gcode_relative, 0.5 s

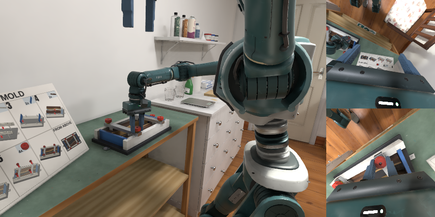R 464 -31 924, 0 0 -100, 56 83 0, 29. L 332 251 1309, 0 0 -100, 0 100 0, 110. Base. Camera 125 728 1262, 28 -92 -28, -95 -30 4

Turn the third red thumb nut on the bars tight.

T1 G91 G1 X0.0 Y0.0 Z0.6 A-0.2 B-0.1 C-60.6 S19.3
